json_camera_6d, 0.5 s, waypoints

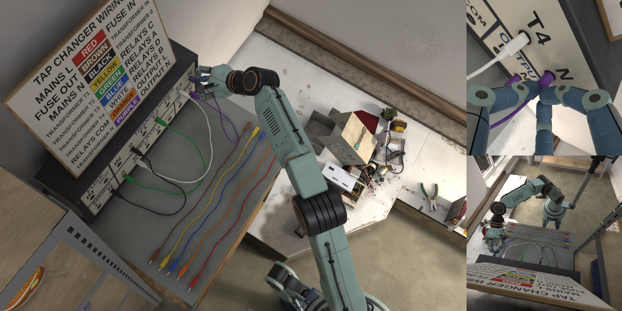R -98 -221 1272, -66 -15 73, 24 -97 2, 6, tips 0 -15 144, 3 1 139, -13 8 145. Base. Camera 1246, 7 -39 -92
{"arm": {"position": [-0.098, -0.221, 1.272], "rotation": [-0.708, -0.188, -0.681, 0.240, -0.971, 0.019], "gripper": 0.006, "thumb": [0.000, -0.015, 0.144], "index": [0.003, 0.001, 0.139], "middle": [-0.013, 0.008, 0.145]}, "base": [0.000, 0.000, 0.000]}

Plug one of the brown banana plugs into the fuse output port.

{"arm": {"position": [-0.073, -0.180, 1.227], "rotation": [-0.671, -0.003, -0.742, -0.005, -1.000, 0.009], "gripper": 0.023, "thumb": [0.000, -0.019, 0.146], "index": [0.017, 0.010, 0.146], "middle": [-0.017, 0.010, 0.146]}, "base": [0.000, 0.000, 0.000]}
